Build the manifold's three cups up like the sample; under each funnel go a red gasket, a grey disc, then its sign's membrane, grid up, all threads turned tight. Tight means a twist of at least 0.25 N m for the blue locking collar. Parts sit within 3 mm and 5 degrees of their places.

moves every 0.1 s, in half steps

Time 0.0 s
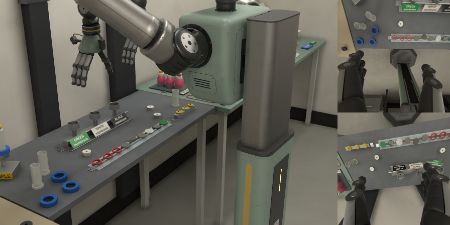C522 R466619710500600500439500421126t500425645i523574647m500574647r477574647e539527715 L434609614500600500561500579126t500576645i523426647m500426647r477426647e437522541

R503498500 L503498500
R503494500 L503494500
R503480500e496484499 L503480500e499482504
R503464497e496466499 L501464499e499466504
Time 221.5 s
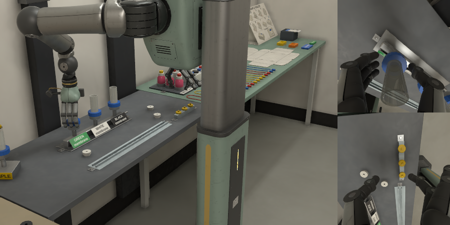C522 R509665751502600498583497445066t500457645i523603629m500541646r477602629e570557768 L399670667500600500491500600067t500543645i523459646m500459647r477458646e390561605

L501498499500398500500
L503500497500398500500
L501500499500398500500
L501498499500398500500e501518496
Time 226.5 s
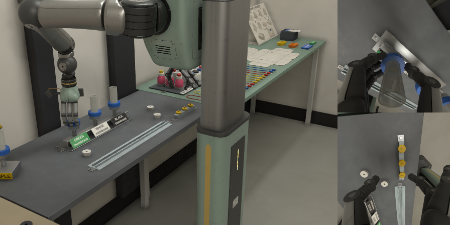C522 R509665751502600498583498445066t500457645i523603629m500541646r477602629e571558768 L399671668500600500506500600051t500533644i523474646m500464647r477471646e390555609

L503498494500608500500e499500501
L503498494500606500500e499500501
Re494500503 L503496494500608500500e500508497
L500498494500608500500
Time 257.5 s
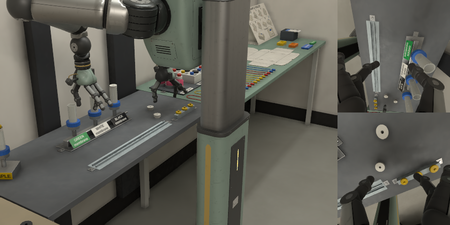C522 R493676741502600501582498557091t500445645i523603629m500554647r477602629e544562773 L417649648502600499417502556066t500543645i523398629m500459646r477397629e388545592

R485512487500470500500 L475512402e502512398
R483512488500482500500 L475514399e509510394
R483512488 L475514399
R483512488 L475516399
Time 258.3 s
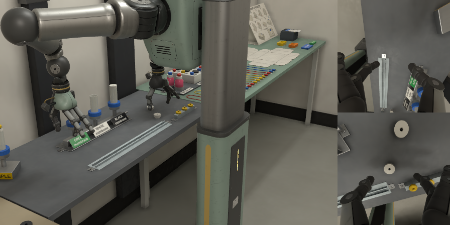C522 R486682737502600501575497566091t500445645i523603629m500554647r477602629e532566773 L406656605502600499417502556066t500543645i523398629m500459646r477397629e400552543

R487514493 L478524410
R493514493 L482524423
R496512496 L487522440
R497510497 L491520462
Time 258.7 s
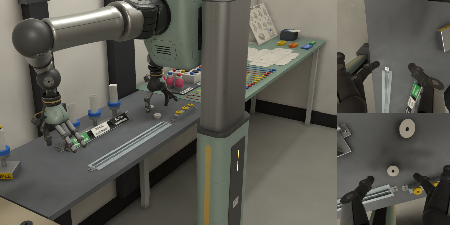C522 R484685736502600501575497566091t500445645i523603629m500554647r477602629e528568772 L402662590502600499417502556066t500543645i523398629m500459646r477397629e412557527

R499506499 L496516479
L500508492
R501500501 L501502499
hold
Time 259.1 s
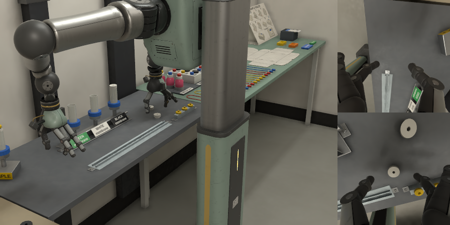C522 R484686736502600501575498566091t500445645i523603629m500554647r477602629e528568772 L401664588502600499417502556066t500543645i523398629m500459646r477397629e414558526

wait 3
L503498500
R503500500 L504498501
hold
hold
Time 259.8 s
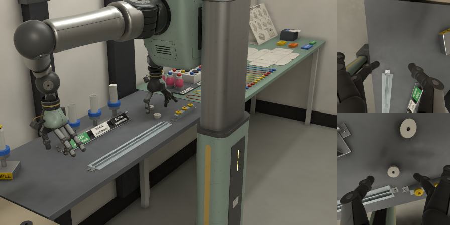C522 R484686736502600501575498566091t500445645i523603629m500554647r477602629e528568772 L401664589502600499417502556066t500543645i523398629m500459646r477397629e414558526

R503498500
hold
R501504499t500505500m500497500
R501516499t500508500m500494500
R501526499t500511500m500491500
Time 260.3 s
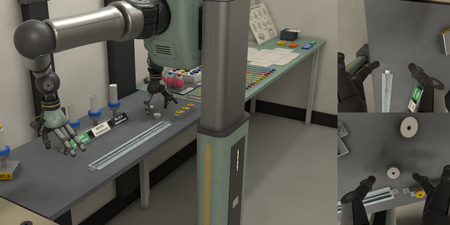C522 R484688736502600501575498566083t500449645i523603629m500550647r477602629e527569772 L401664589502600499417502556066t500543645i523398629m500459646r477397629e414558526

R501530499t500510500m500489500
R500526500m500489500
R503518500t500505500m500489500
R503508500t500505500m500488500
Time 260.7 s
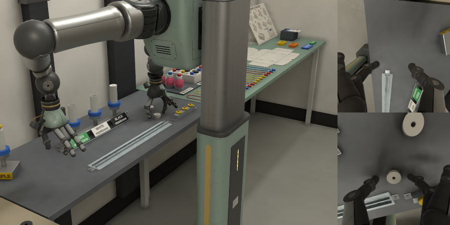C522 R484694736502600501575497566063t500457645i523603629m500537647r477602629e526573771 L401664589502600499417502556066t500543645i523398629m500459646r477397629e414558526

Rt500506500m500488500
Rt500508500m500488500
Rt500510500m500488500
Rt500512500m500489500
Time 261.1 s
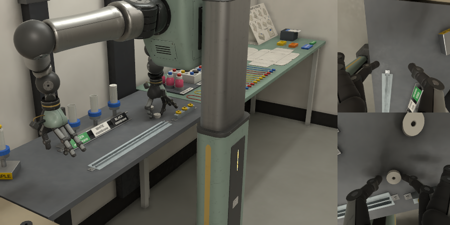C522 R484694736502600501575498566040t500465645i523603629m500523647r477602629e526573771 L401664589502600499417502555066t500543645i523398629m500459646r477397629e414558526

Rt500512500m500494500
R501494499t500512500m500496500
R503486500t500503499i500499501m500495498
R500472500t500509497i500496504m500481493r500497503
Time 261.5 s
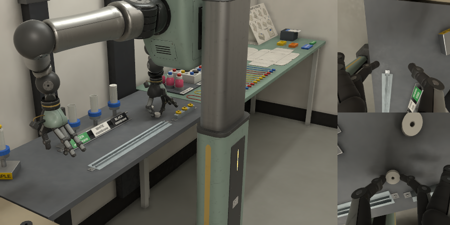C522 R484692736502600501575498566028t500474645i523603629m500519647r477602629e526572771 L401664589502600499417502555066t500543645i523398629m500459646r477397629e414558526

R494454497t500516494i500494505m500469486r500495504
R485440487t500521492i500494505m500467483r500494505
R474428475i500494505r500494505e473464501
R460426464499506499500t500523491i500494505m500468483r500494505e452462496
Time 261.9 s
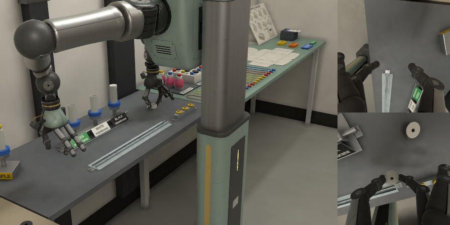C522 R479678732502600501576498565025t500474645i523596635m500516646r477596634e525566772 L401664589502600499417502555066t500543645i523398629m500459646r477397629e414558526

R447426457500518500500i500494505r500493505
R441434451500528500500i500494504r500493505
R436440448499530499500r500493504
R434446446499530499500i500497502r500493504
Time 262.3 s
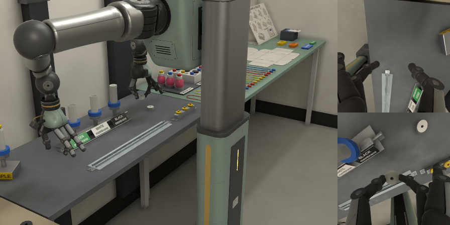C522 R465664721502600500587498549024t500474645i523589640m500516646r477588640e511560769 L401664589502600499417502556066t500543645i523398629m500459646r477397629e414558526

R432450444500532500500i500496503r500493504e414474466
R433454442500532500500i500495503r500493504e413458456
R429454441500530500500i500498501e415460452 Le497502503
R429460441500530500500i500501499e423464449
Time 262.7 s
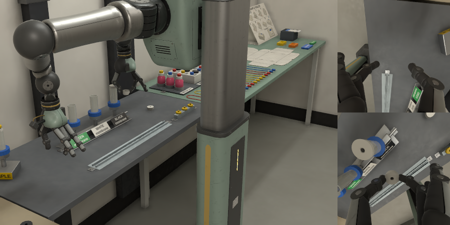C522 R449654708502600500596497527024t500474645i523585642m500516646r477581644e492552760 L401664588502600499417502555066t500543645i523398629m500459646r477397629e414558526

R429464441500532500500i500499500e426462444
R427464442500532500500e432468441
R428466439499530501500i500496502r500499500e436464434
R428470439499530501500i500496502e439472428
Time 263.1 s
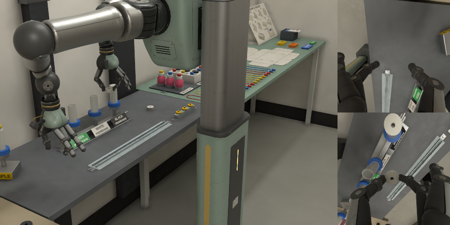C522 R432646695502600500600498503024t500474645i523584643m500516646r477579645e477544746 L401664588502600499417502556066t500543645i523398629m500459646r477397629e414558526

R425472439500530500500e443488430
R426476438500530500500i500497501r500499500e446488424
R425480436499530501500e448484414
R426486441499530501500i500497501e455496419
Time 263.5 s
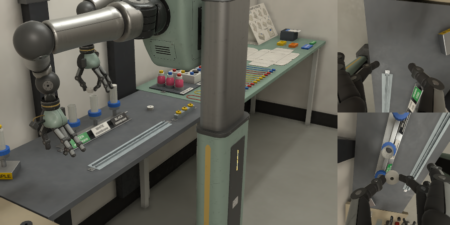C522 R415642681503600499598497479024t500474645i523580644m500516646r477578645e465540729 L401664588502600499417502556066t500543645i523398629m500459646r477397629e414558526

R426490441499530501500
R435498444500530500500
R447508454500532500500
R464516468500532503500
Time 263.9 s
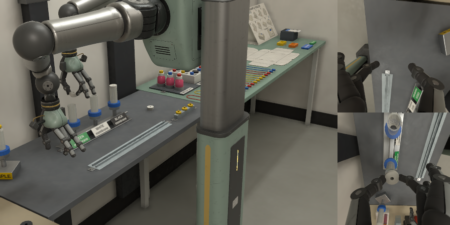C522 R401643669503600498590497457024t500474645i523578645m500516646r477578645e457544711 L401664588502600499417502555066t500543645i523398629m500459646r477397629e414558526

R482520487500530503500
R496516496500524500500
hold
hold
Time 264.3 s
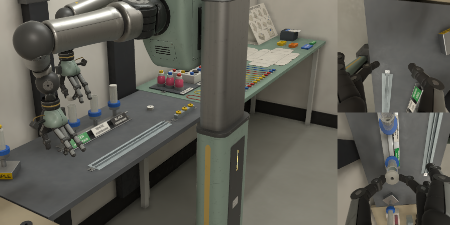C522 R399645668503600498583497445024t500474645i523578645m500516646r477578645e455548708 L401664589502600499417502556066t500543645i523398629m500459646r477397629e414558526

R503498500
hold
R504504501
R506514500
R506520500
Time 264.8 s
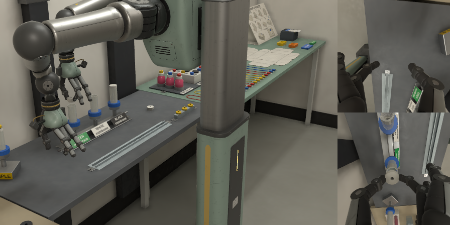C522 R399648668503600498583497445024t500474645i523578645m500516646r477578645e455549708 L401664588502600499417502555066t500543645i523398629m500459646r477397629e414558526

R504516499
R503512500
R503510500
R503510500
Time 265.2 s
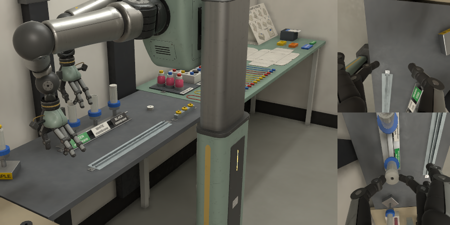C522 R399651668503600498583497445024t500474645i523578645m500516646r477578645e455551707 L401664588502600499417502556066t500543645i523398629m500459646r477397629e414558526

R503510500
R504506501
hold
hold
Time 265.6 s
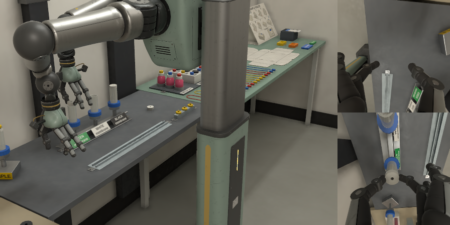C522 R399652668502600498583497445024t500475644i523578645m500517646r477578645e455552707 L401664588502600499417502555066t500543645i523398629m500459646r477397629e414558526

hold
R504510501t500528488m500459476
R504516501t500530487m500458474
R504518501t500530486m500457473
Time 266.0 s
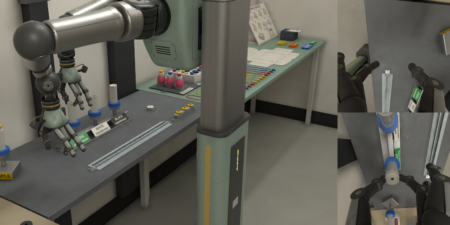C522 R399652668502600498583497445024t500475644i523578645m500517646r477578645e455553707 L401664588502600499417502555066t500543645i523398629m500459646r477397629e414558526

R506520500
R506518500
hold
hold
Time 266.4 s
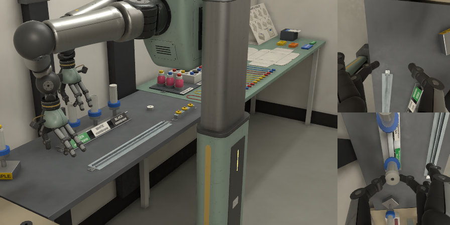C522 R399653668502600498583498445024t500476643i523578645m500517646r477578645e455553707 L401664588502600499417502555066t500543645i523398629m500459646r477397629e414558526

R506506500t500515495m500475489
R506496500t500500501m500499500
R504496501t500499500m500500501
Rm500501500
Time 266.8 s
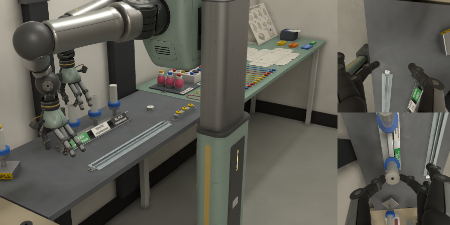C522 R399652668502600498583497445028t500473644i523578645m500519647r477578645e455553707 L401664588502600499417502556066t500543645i523398629m500459646r477397629e414558526

hold
R506496500t500500499m500500499
R504482501t500496500i500502499m500504499r500502499
R507466504t500490500i500512494m500512499r500512494
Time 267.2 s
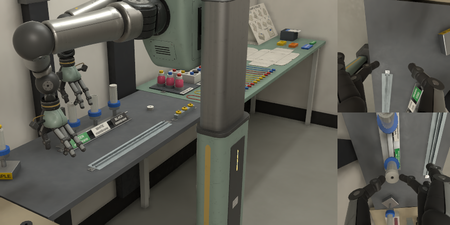C522 R399650668502600498583497445032t500471644i523579644m500521646r477579644e455552708 L401664588502600499417502556066t500543645i523398629m500459646r477397629e414558526

R519458520t500486501i500514492m500515500r500517491
R535458539t500486501i500514492m500515501r500516490
R550466560t500487501i500513491m500514501r500512491e528468570
R562476573t500488500i500511492m500513500r500508493e540456579
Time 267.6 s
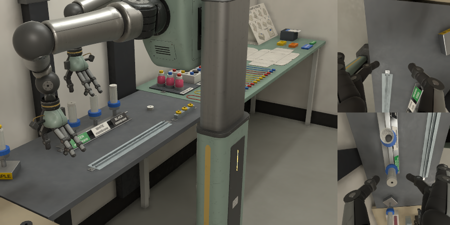C522 R406643675502600498583497445061t500458645i523595636m500536647r477595636e459545719 L401664588502600499417502555066t500543645i523398629m500459646r477397629e414558526

R568482582t500487500i500507494m500512500r500509492e547460580
R569488580500500500500t500487500m500512500e550474577
R566492578t500489500m500510500
R566496580t500494500i500503497r500504496
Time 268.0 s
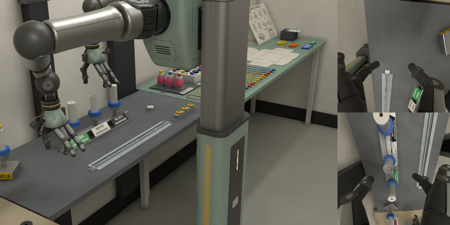C522 R422640695502600498583498445091t500443645i523599632m500552647r477600632e471538738 L401664588502600499417502555066t500543645i523398629m500459646r477397629e414558526

R568500582t500498500r500504496
R566504580t500501500
R569508580r500504496
R569510580t500501500
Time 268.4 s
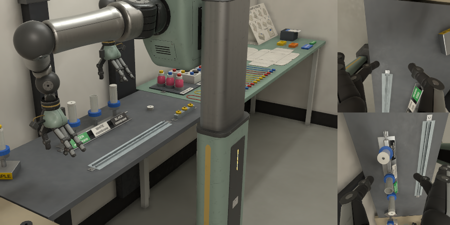C522 R437642713502600498583497445092t500444645i523600632m500553647r477600632e486538753 L401664589502600499417502556066t500543645i523398629m500459646r477397629e414558526

R568512579e573498549
R566516580e574506545
R565522579e576522544
R565528579
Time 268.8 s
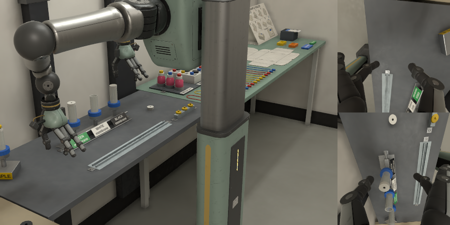C522 R451646731502600498583497445092t500444645i523600632m500553647r477600632e504540764 L401664588502600499417502555066t500543645i523398629m500459646r477397629e414558526

R565534576
R562538573
R560546570
R557554568
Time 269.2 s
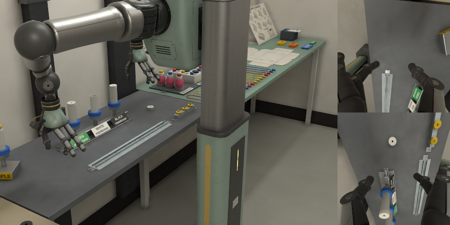C522 R464655747502600498583497445092t500444645i523600632m500553647r477600632e520546771 L401664589502600499417502555066t500543645i523398629m500459646r477397629e414558526

R553564563e556548515
R546572556e546558511
R539580543e524550505
R529584533e508544500
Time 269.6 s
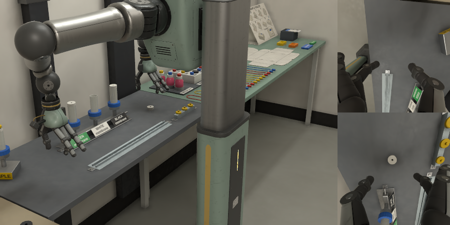C522 R473673758503600498583496445092t500444645i523600632m500553647r477600632e530557773 L401664589502600499417502556066t500543645i523398629m500459646r477397629e414559526

R518574522
R510562510e500542497
R506544503
R504530501
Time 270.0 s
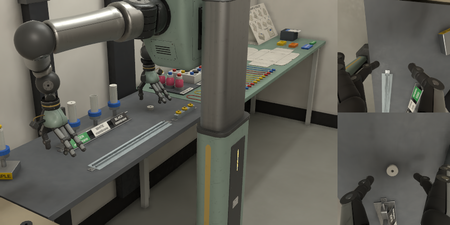C522 R475685761503600498583497445092t500444645i523600632m500553647r477600632e530565773 L401664589502600499417502555066t500543645i523398629m500459646r477397629e414558526

R501512499
hold
R501498499
hold
R500500500t500502500i500503497m500499500r500503497
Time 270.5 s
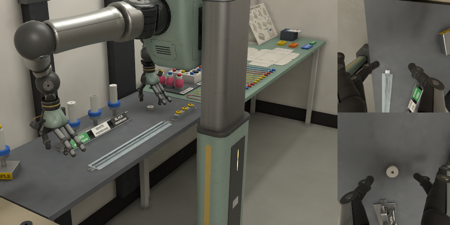C522 R475686760502600498583497445092t500444645i523600632m500553647r477600632e529566772 L401664589502600499417502556066t500543645i523398629m500459646r477397629e414558526

R500510500t500505500m500495500
R500520500t500509500m500492500
R501528501t500511500m500489500
R501530501t500509500m500489500
